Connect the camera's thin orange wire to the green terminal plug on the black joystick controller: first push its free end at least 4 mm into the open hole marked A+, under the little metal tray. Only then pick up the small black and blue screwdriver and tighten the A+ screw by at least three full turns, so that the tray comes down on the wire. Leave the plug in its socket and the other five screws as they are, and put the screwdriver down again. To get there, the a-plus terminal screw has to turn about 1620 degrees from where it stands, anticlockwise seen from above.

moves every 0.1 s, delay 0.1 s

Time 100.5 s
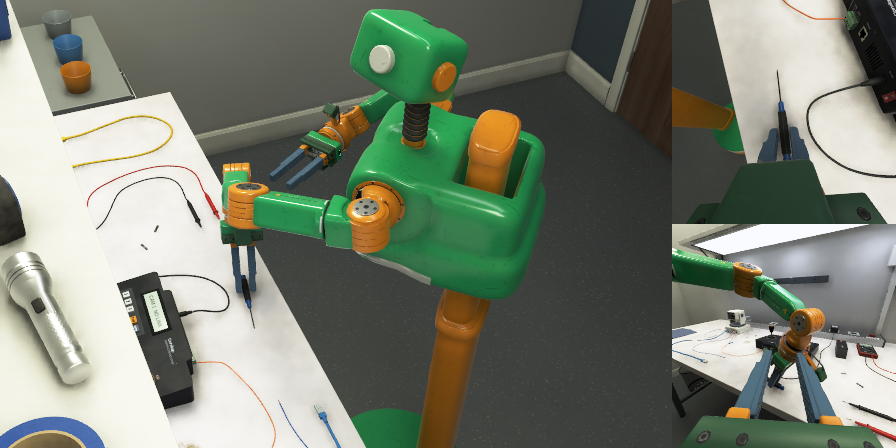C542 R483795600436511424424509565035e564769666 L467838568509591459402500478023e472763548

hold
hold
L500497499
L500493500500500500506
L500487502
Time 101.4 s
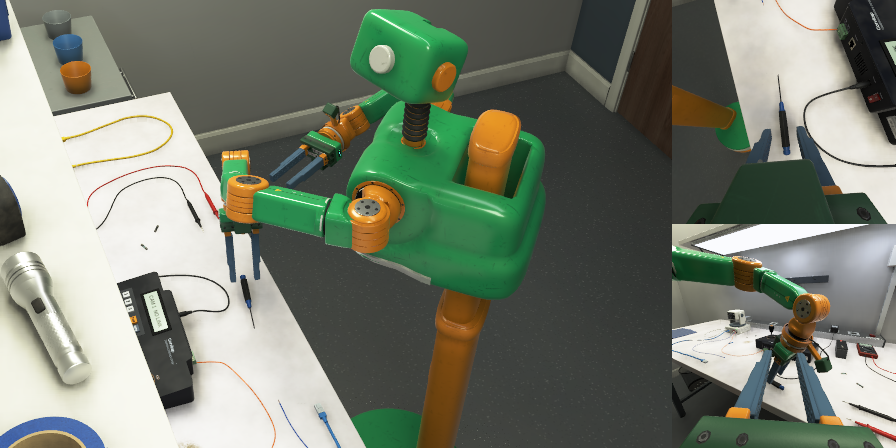C542 R483795600436511424424509565035e564769666 L466828570509591459402500478040e471757548

L500458504
L500462503
L500468502e505477505
L500477501e506479506
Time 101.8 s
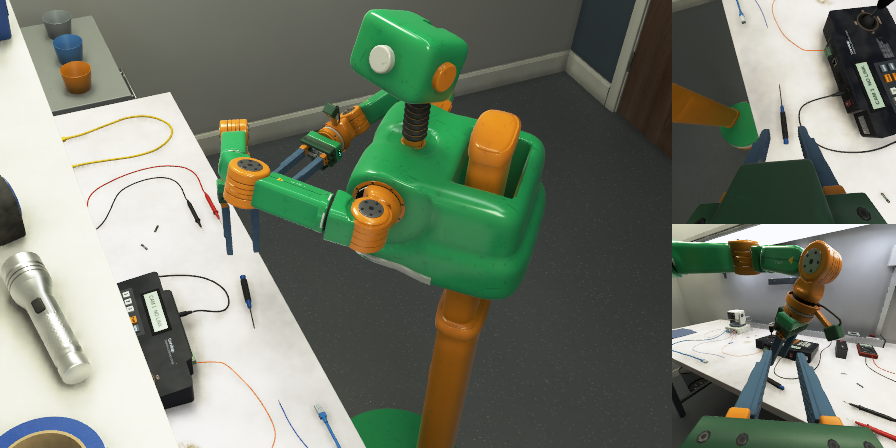C542 R483795600436511424424509564035e564769666 L466811573509591459402500479040e472747548

L500485500e504488505
L501493499e502496503
hold
hold
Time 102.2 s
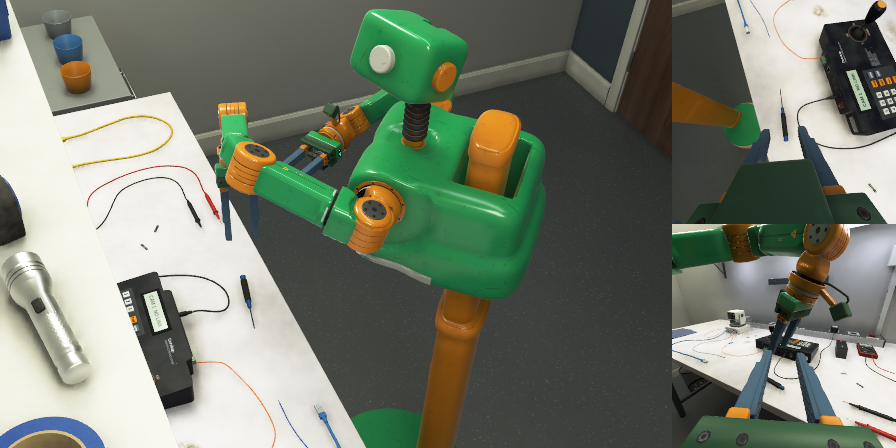C542 R483795600436511424424509565035e564769666 L466806573509591459402500479040e473743549

hold
hold
hold
hold
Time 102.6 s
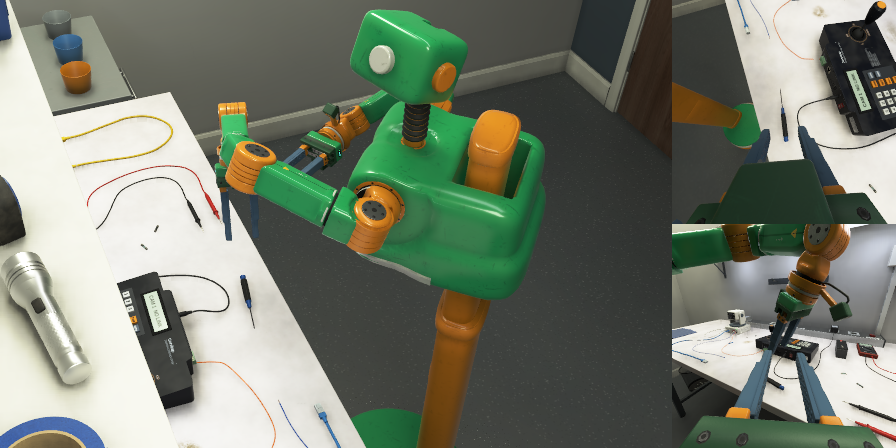C542 R483795600436511424424509565035e564769666 L466806573509591459402500479040e473743549

hold
hold
hold
hold
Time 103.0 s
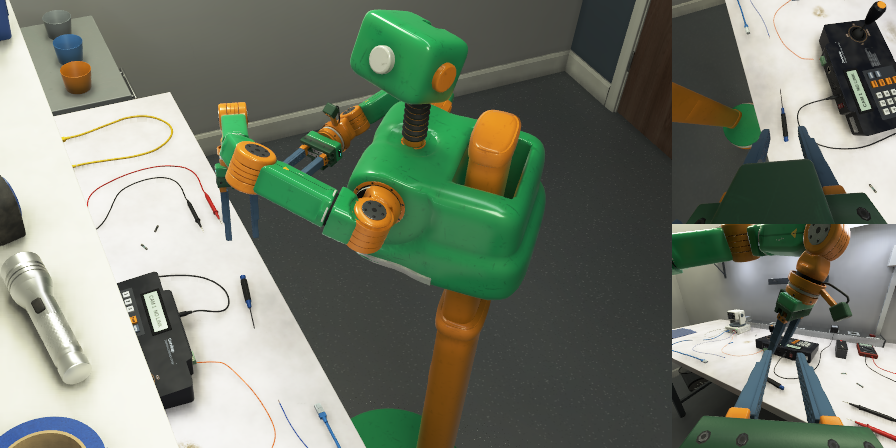C542 R483795600436511424424509565035e564769666 L466806573509591459402500479040e473743549

done
